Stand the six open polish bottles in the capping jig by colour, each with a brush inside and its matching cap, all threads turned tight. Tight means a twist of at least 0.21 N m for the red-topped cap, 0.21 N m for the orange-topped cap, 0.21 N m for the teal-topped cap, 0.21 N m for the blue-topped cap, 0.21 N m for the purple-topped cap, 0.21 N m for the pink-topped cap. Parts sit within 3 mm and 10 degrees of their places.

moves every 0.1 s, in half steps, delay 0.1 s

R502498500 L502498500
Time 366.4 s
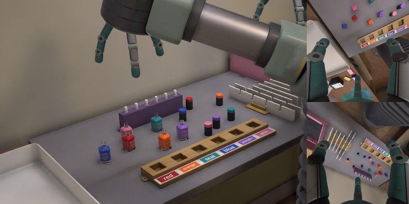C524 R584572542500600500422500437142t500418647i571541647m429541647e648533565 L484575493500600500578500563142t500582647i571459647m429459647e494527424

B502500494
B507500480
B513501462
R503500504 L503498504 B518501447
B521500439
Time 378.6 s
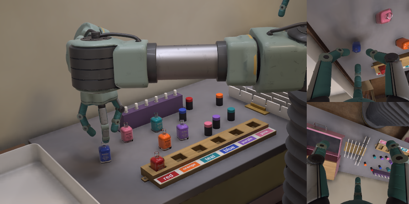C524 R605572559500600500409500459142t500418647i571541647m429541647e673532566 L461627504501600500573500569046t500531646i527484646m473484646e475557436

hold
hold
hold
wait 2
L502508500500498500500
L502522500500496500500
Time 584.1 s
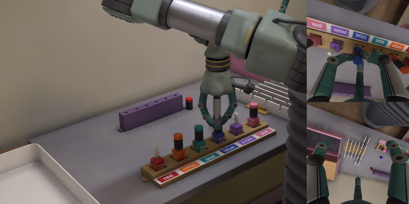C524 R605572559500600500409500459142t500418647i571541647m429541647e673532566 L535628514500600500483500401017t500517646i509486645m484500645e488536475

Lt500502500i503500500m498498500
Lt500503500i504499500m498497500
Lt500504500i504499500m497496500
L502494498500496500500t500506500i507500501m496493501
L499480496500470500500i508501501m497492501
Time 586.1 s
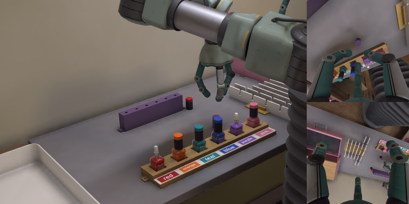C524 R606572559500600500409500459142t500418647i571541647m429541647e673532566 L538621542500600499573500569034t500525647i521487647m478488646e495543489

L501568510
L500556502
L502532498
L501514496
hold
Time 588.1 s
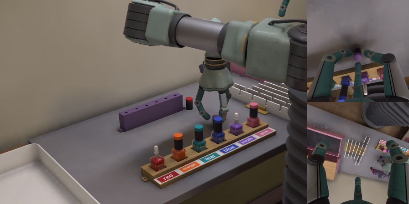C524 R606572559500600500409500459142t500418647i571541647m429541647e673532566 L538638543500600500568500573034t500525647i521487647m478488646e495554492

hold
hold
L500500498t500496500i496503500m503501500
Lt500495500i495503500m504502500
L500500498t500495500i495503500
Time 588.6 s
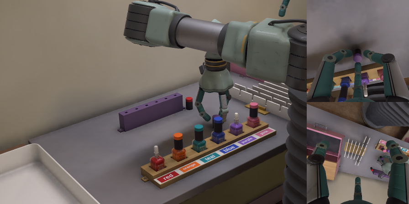C524 R606572559500600500409500459142t500418647i571541647m429541647e673532566 L538639543500600500568500573028t500522647i519489647m480489646e495555492

Lt500495500m504502500
L502498498t500498499i496502498m502501499
Lt500491496i488507494m511506495
Lt500498500i497502499m502501500
L502492498t500495498i494504497m506503498
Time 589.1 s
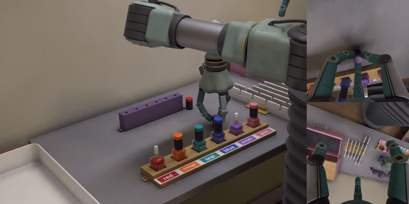C524 R606572559500600500409500459142t500418647i571541647m429541647e673532566 L538639543500600500568500573018t500517646i514492646m485491646e495555492

L502472498t500490496i488507494m511507494
L502446498t500489495i487508493m513508493
L500412498t500491496i489507494m511507494
L500390498500496500500t500492496i491505495m509506495
L501394496500482500500t500493497i492505496m508505496
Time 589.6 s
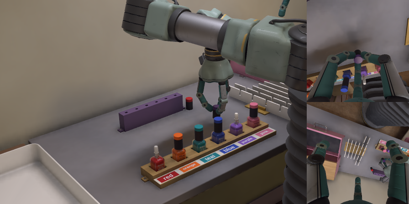C524 R606572559500600500409500459142t500418647i571541647m429541647e673532566 L538626543500600500567499574017t500517646i513492645m485491645e495546490

L505414493498462500500
L508444487498428500500i492504496
L513464480498398500500
L516480473500380500500m507505496e495502495
L516488471500374500500
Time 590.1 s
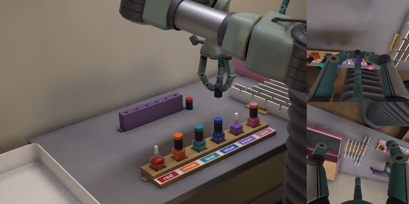C524 R606572560500600500409500459142t500418647i571541647m429541647e673532566 L540613540500600500516500599017t500517646i513492646m485491645e494541488

L516492471500372500500
L516494471500370500500
L516494471498370500500
L516496471498370500500
L516498473500370500500
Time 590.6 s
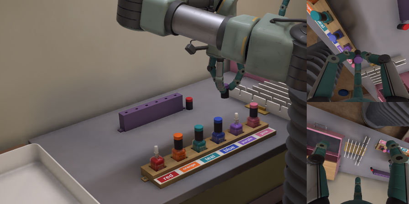C524 R606572559500600500409500459142t500418647i571541647m429541647e673532566 L543612534500600500425500566017t500517646i513492646m485491645e492545486

L518500473500372500500
L518500471500372500500
L518502471498372500500
L518504471498370500500
L518510471500374500500
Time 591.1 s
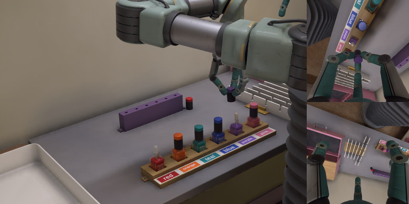C524 R606572559500600500409500459142t500418647i571541647m429541647e673532566 L546612528500600500402500482017t500517646i513492646m485491645e491550486

L516516473500396500500e498534500
L513520478500422500500
L508516485500456500500
hold
L502502498
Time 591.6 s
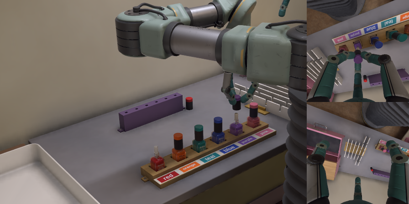C524 R606572559500600500409500459142t500418647i571541647m429541647e673532566 L549616524500600500432500426017t500517646i513492646m485491645e490557486

hold
hold
hold
Li493505496
hold
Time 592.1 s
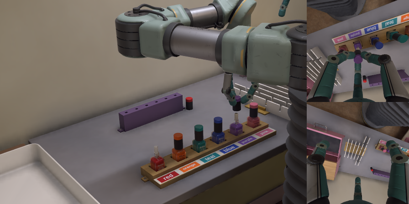C524 R606572559500600500409500459142t500418647i571541647m429541647e673532566 L549617524500600500433500426017t500517646i513492646m485491645e490558486

hold
L500502498
L498508498
L498518498
L500528498
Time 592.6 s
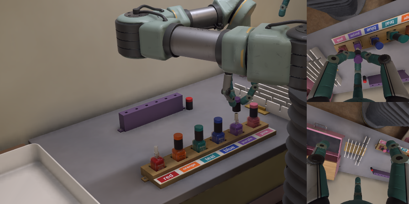C524 R606572559500600500409500459142t500418647i571541647m429541647e673532566 L549618524500600500433500426017t500517646i513492646m485491645e490559485

L502536498
L502536500
L502526500
L502516500500506500500
L502506498500544500500
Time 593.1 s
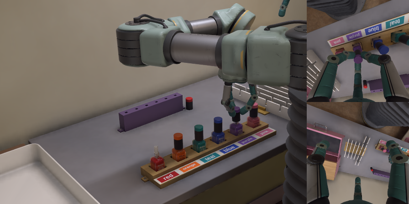C524 R605572559500600500409500459142t500418647i571541647m429541647e673532566 L549625524500600500432500427017t500517646i513492646m485491645e490564486

L502502498500588500500
L502500498500620500500
L500500500502630500500t500492497i492505496m508506496
L500500500502632500500
L500500498500632500500e507462507
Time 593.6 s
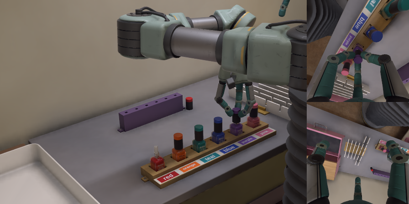C524 R606572559500600500409500459142t500418647i571541647m429541647e673532566 L549626524500600500400500501017t500516646i513492646m485491645e490558486

L502500498500632500500
L502500498500632500500
L502500500500632500500
L502500498500632500500t500494497i493504497m507506497
L502500498500632500500
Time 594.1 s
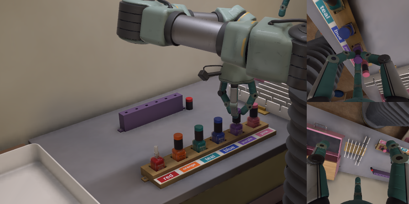C524 R605572559500600500409500459142t500418647i571541647m429541647e673532566 L549626524500600500449500586017t500516646i513492646m485491645e492550487

L502500498500632500500
L502500498500632500500e511466506
L502500498500630500500
L502500498500630500500
L501500496500632500500
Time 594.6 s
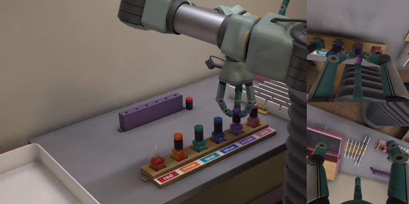C524 R606572559500600500409500459142t500418647i571541647m429541647e673532566 L549626524500600500547500588017t500516646i513492646m485491646e494542488

L501500496500632500500
L501500496500632500500
L502500498500632500500
L502500498500632500500
L500500498500630500500
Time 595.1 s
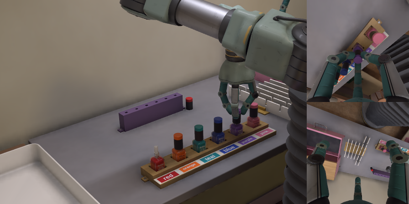C524 R606572559500600500409500459142t500418647i571541647m429541647e673532566 L549626524500600500600500505017t500517646i513492646m485491646e496537489

L500500498500630500500e515474508
L500500498500632500500
L500500498500632500500
L500500498500632500500
L500500498500626502500
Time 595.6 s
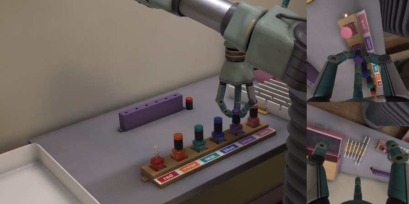C524 R606572559500600500409500459142t500418647i571541647m429541647e673532566 L549626524500600500556500417017t500517646i513492646m485492646e499531490

L500500498500606502500
L502500498500578500500
L502500498500544500500
hold
hold
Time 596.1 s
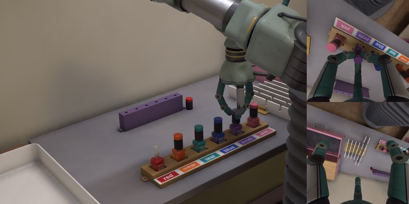C524 R606572559500600500409500459142t500418647i571541647m429541647e673532566 L549626524500600500503500400017t500517646i513492646m485492646e500529491

hold
L500498498t500495498i495504498m506504497
Lt500498499i498501499m502501499
Lt500501500i501500500m499500500
L502498498500492500500t500502500i502499500m498499500
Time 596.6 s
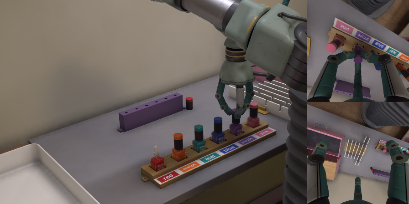C524 R606572559500600500409500459142t500418647i571541647m429541647e673532566 L549626524500600500503500400019t500518646i514492646m484491646e500529491

L502498498500456500500t500503500i503498500m497499500
L502498498500416500500t500504500i503498500m496498500
L500498498500388500500t500505500i505497500m495497500
L500498498500380500500i505497500m497498500e490520498
L500498500500380500500t500503501m498499501
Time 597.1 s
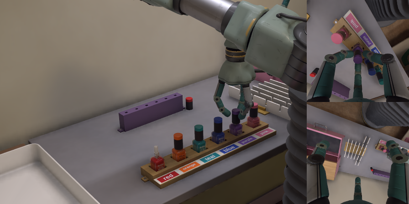C524 R606572559500600500409500459142t500418647i571541647m429541647e673532566 L549626524500600500560500420031t500524646i519489646m479488646e499532490

L502498498500378500500m499499501
L502498498502378500500
L500496498502378500500
L502496498500380500500e494518499
L502498498500378500500
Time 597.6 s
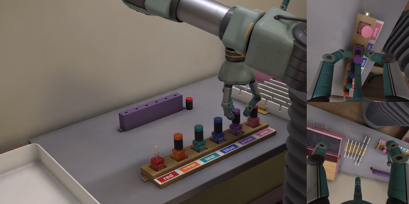C524 R606572559500600500409500459142t500418647i571541647m429541647e673532566 L549626524500600500600500501034t500525647i521487646m478487647e496536489

L502498498500378500500
L500498498500378500500
L500498498500378500500
L502498498500378500500
L502498498500378500500
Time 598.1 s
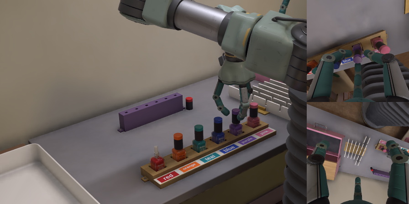C524 R606572559500600500409500459142t500418647i571541647m429541647e673532566 L549626524500600500557500582034t500525647i521487646m478487647e494542488

L502498498500380500500
L500498498500380500500
L502498498500378500500e496526501
L502498498500378500500
L502498498500382500500
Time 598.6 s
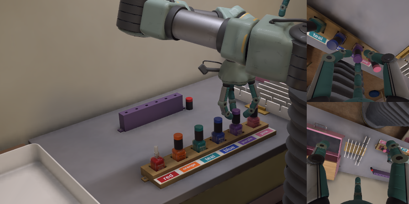C524 R605572559500600500409500459142t500418647i571541647m429541647e673532566 L549626524500600500475500597034t500525647i521487646m478487647e492547487

L502498498498402500500
L500498498498426500500
L500498500500458500500
hold
hold
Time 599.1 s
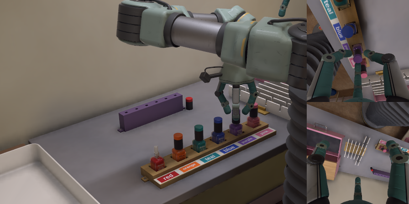C524 R606572559500600500409500459142t500418647i571541647m429541647e673532566 L549626524500600500424500565034t500525647i521487646m478487647e491552487

hold
Lt500495500i497502501m504502500
L500500498t500494500m505503500
Lt500494500i496502500
L500500500t500495500i495503500m505503500
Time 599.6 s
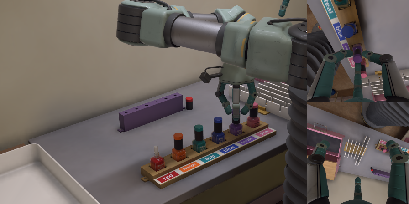C524 R606572559500600500409500459142t500418647i571541647m429541647e673532566 L549626524500600500424500564025t500520647i519489647m482490647e491552487

Lt500498499i498501499m502501499
L502498498500506500500t500492497i491506496m509505496
L502498498500544500500t500489495i486508493m514508493
L502498498500588502500t500489495i486508493m514508493
L502498500500620502500i486508493
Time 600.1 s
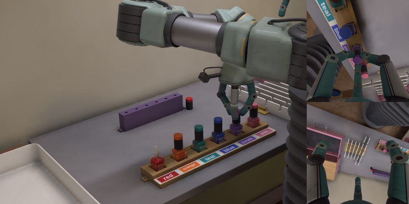C524 R605572559500600500409500459142t500418647i571541647m429541647e673532566 L549627524500600500441500581016t500515646i515492646m486492646e492551487

L502498498500630500500t500489495i485508492m514508492e511462506
L502498498500630500500t500488494i484509491m516509491
L500498498500630500500i483509491
L500498498500632500500
L500500498500632500500i484508491m515508491
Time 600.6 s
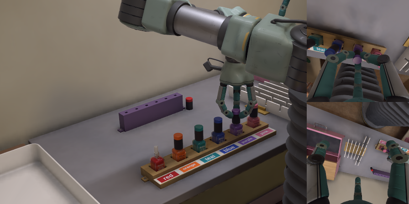C524 R606572559500600500409500459142t500418647i571541647m429541647e673532566 L549627524500600500528500596016t500515646i515492646m486492646e494544488

L500500498500632500500t500489495m515508492
L502500498500630500500
L500500500500630500500
L500500500500630500500i485508492m515507492e513474508
L500500498500632500500t500490495
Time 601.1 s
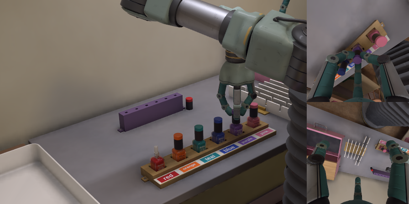C524 R606572559500600500409500459142t500418647i571541647m429541647e673532566 L549627524500600500596500526016t500515646i515492646m486492646e496539489

L500500498500632500500
L500500498500632500500
L500500500500630500500
L500500500500630500500
L500500500500632500500
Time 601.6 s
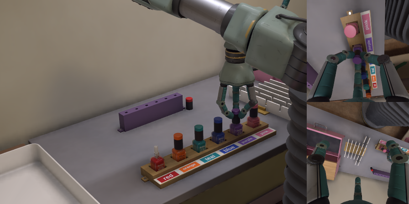C524 R606572559500600500409500459142t500418647i571541647m429541647e673532566 L549627524500600500565500424016t500515646i515492646m486492646e499532490

L502500498500632500500
L502500498500628500500e515480508
L502500498500604500500
L502500498500576500500
L500500500500544500500
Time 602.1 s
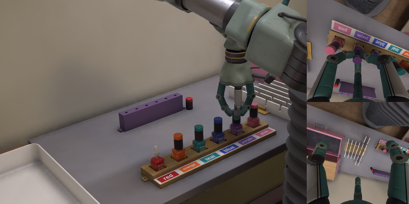C524 R606572559500600500409500459142t500418647i571541647m429541647e673532566 L549627524500600500483500401016t500515646i515492646m486492646e502528491

hold
Lt500489495i484507492
hold
hold
L502498498t500495497i492504496m508504496
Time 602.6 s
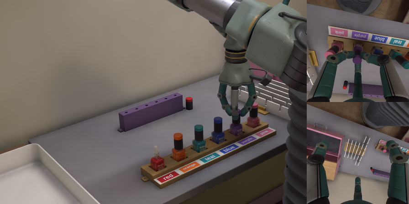C524 R606572559500600500409500459142t500418647i571541647m429541647e673532566 L549627524500600500474500403016t500515646i515492646m486492646e502528491

Lt500501500i500501500m501500500
Lt500501500i501499500m499499500
L502498498500492500500t500502500i502499500m498499500
L502498498500456500500t500503500i503498500m497498500
L502498498500414500500t500507500i505496500m494497500
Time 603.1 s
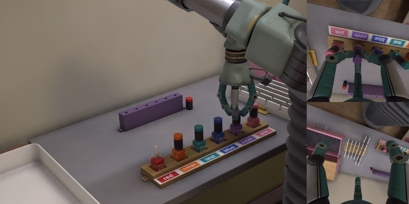C524 R606572559500600500409500459142t500418647i571541647m429541647e673532566 L549627524500600500482500402022t500518646i518491646m484491646e502528491

L500498500500384500500t500507500i504497500
L500496498500374500500
L502496498500374500500t500502501m498499501
L502498498500374500500e492520499
L502498498500374502500
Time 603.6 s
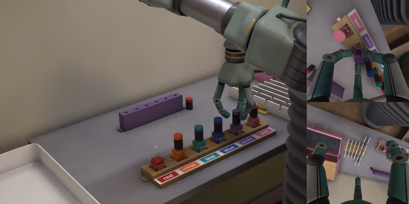C524 R606572559500600500409500459142t500418647i571541647m429541647e673532566 L549627524500600499569499427034t500525647i522488646m478488647e499532490

L500498498500374502500
L500498498500374500500
L500498498502374500500
L502498498502372500500
L502498498500374502500
